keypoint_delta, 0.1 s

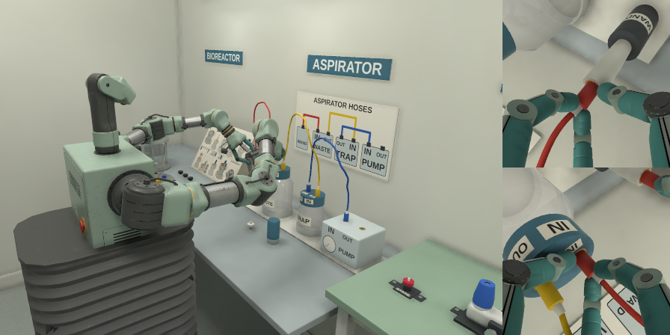R 105 455 1459, 20 70 69, 17 -72 67, 20, tips 0 -20 147, 7 13 146, -13 15 148. L 15 490 1592, 66 75 -7, -74 66 16, 19, tips 0 21 147, 8 -12 145, -12 -12 145. Base. Camera 679, 1 31 95, 100 -2 0

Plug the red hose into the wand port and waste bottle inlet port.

R507494511496494504491523480t500499500i489484493m515485493 L510496502505493494479519500t500500500i490512494m514512493 B500500500
